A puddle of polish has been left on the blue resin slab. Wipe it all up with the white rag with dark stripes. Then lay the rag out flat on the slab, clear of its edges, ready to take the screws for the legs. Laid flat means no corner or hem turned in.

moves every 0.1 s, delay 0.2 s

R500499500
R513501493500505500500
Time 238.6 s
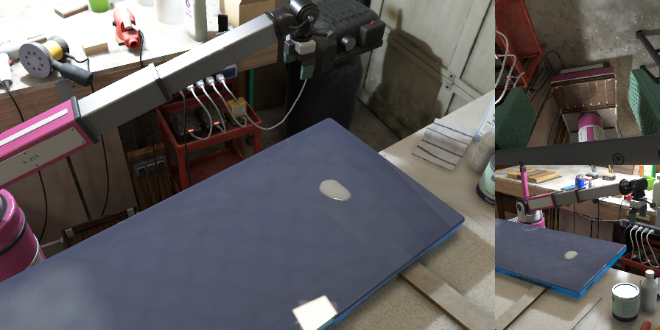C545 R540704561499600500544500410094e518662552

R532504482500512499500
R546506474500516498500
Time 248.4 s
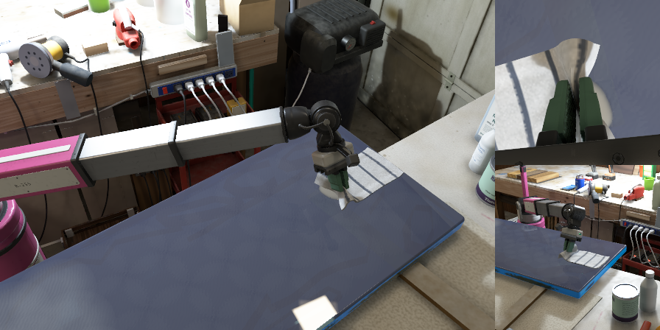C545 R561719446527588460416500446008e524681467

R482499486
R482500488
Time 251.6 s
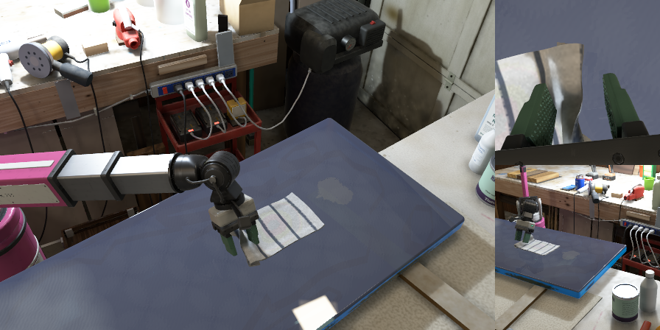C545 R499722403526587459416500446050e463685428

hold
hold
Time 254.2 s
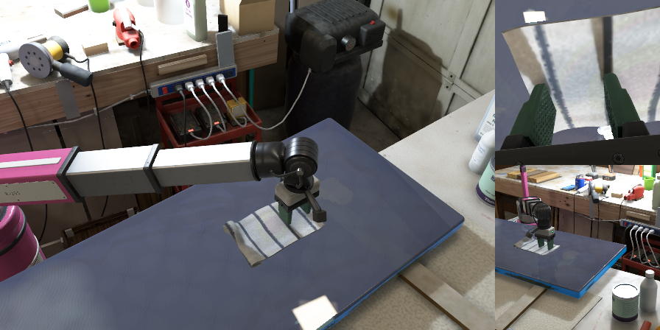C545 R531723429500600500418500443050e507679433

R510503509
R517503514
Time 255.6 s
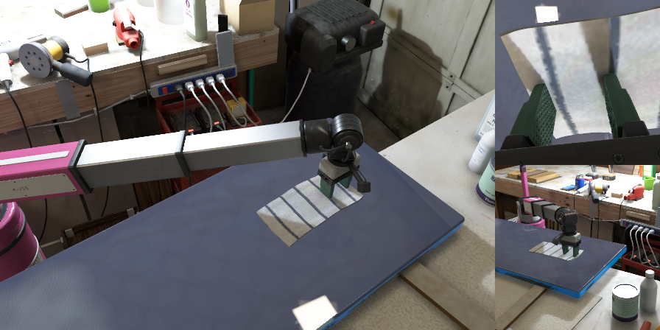C545 R559725453499600500419499441050e535681454

R507503505
hold
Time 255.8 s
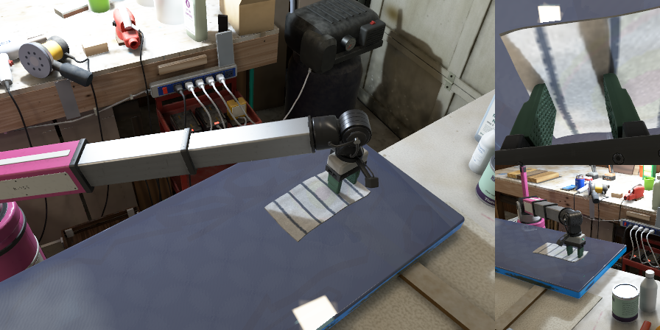C545 R565725457499600500419499441050e540681457

hold
R500488502
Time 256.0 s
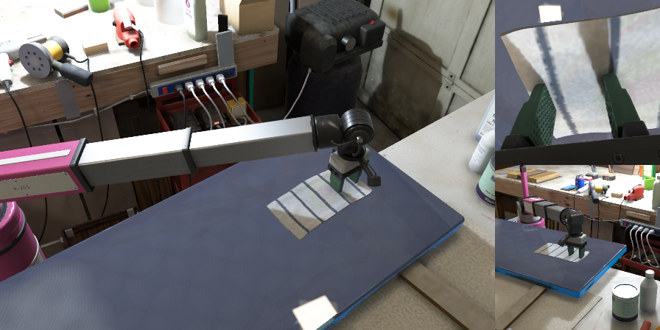C545 R566725458499600500419499441050e542681458

R499474504500499499509
R491470513
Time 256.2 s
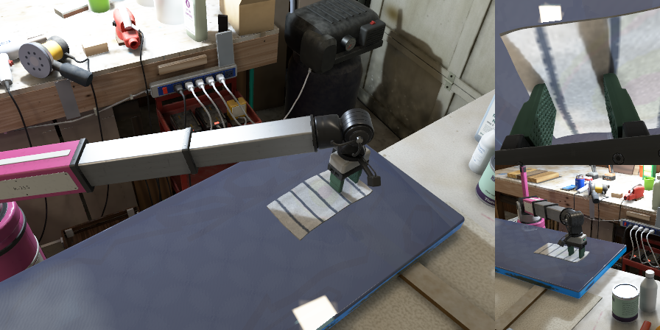C545 R566725458499600500419500441050e542681458

R482474524500500500521
R474479535
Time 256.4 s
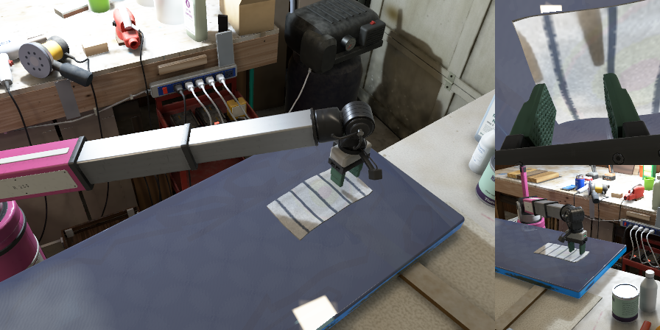C545 R566719459500600500420500440050e541676459

R471482541500500500512
R468483544
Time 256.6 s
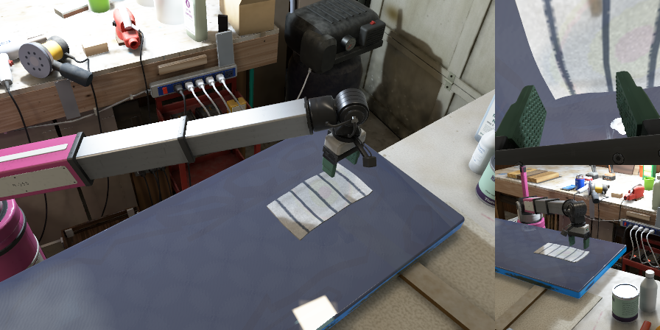C545 R561714465500600500420500440071e538671463

R468484543500500500512
R469483544
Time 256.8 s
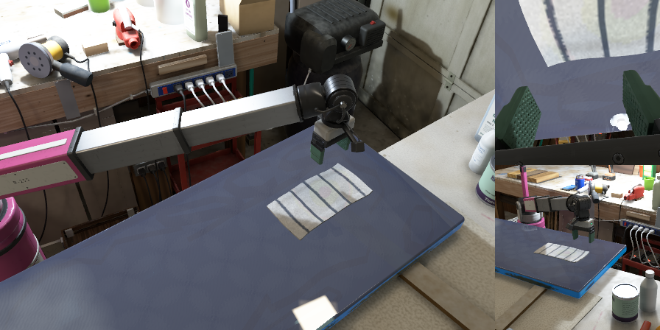C545 R554710474500600500420500440083e532668471

R471484541
R481490525
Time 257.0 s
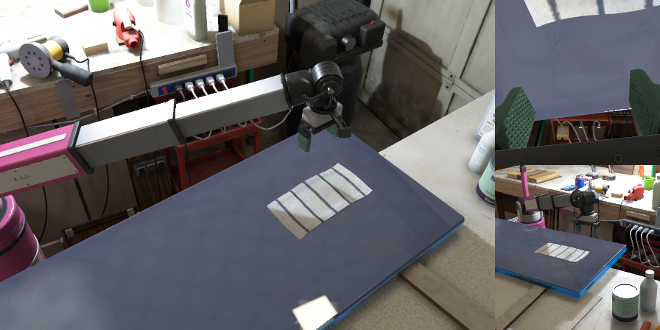C545 R547707483500600500420500440094e525665479

R493496509
hold
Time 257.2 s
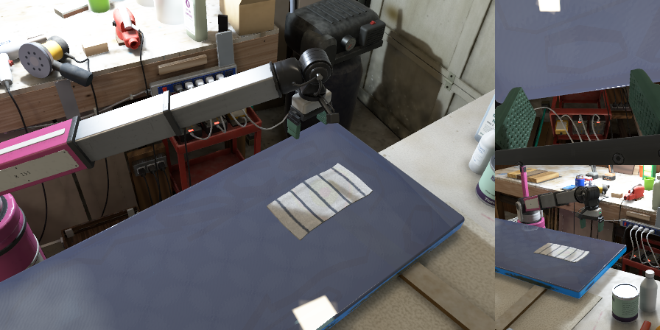C545 R541704491500600500420500440094e519662487

hold
hold
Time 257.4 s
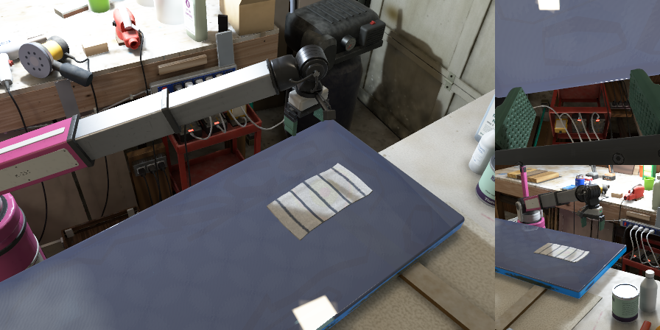C545 R541703492500600500420500440094e517662489

hold
hold
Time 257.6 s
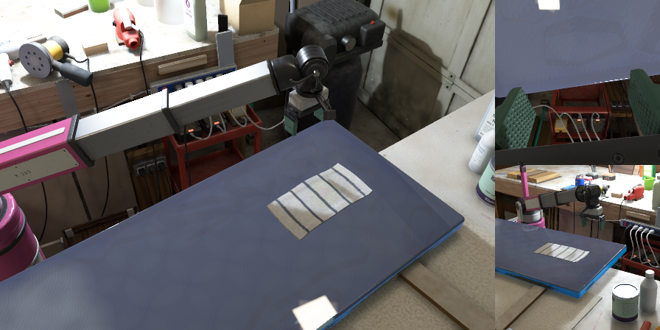C545 R541703492500600500420500440094e517662489

hold
hold
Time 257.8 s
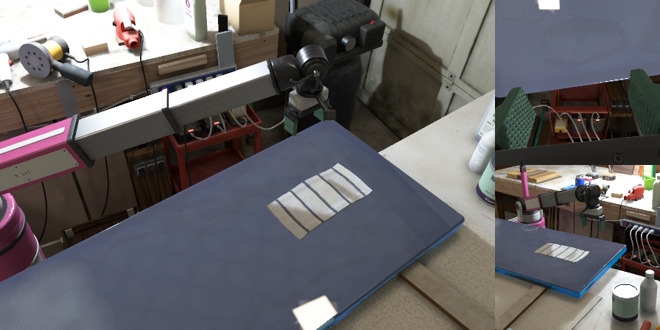C545 R541703492500600500420500440094e517662489

hold
hold
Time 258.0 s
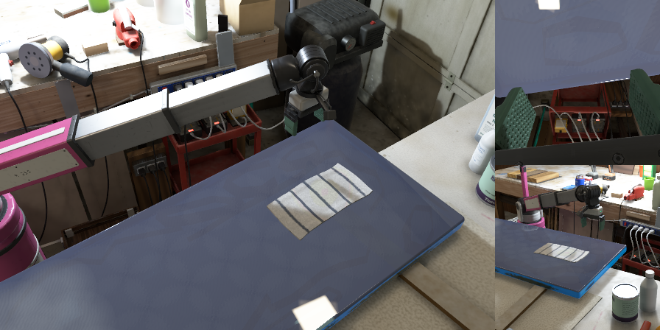C545 R541703492500600500420500440094e517662489

hold
hold
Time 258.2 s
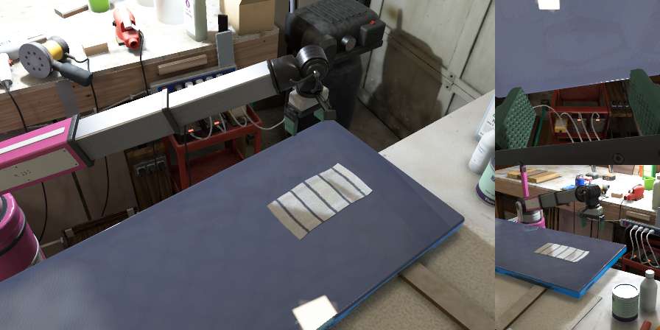C545 R541703492500600500420500440094e517662489

hold
hold
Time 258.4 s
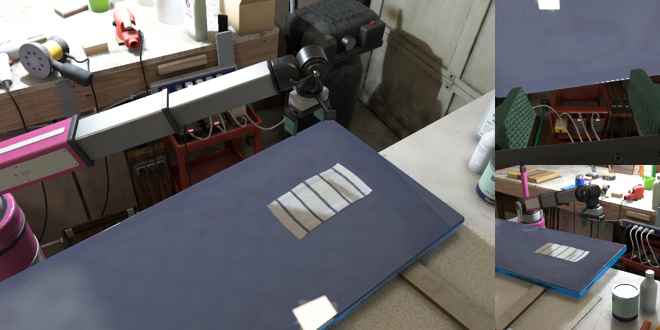C545 R541703492500600500420500440094e517662489

hold
hold
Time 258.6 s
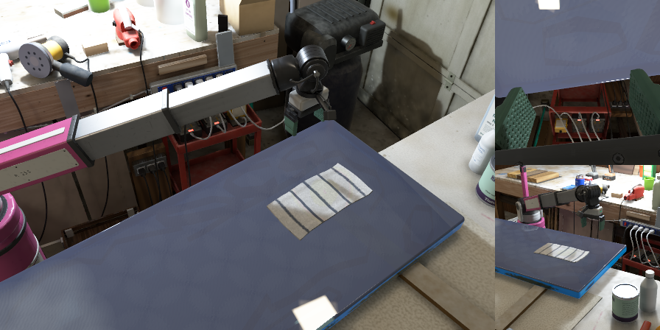C545 R541703492500600500420500440094e517662489

done
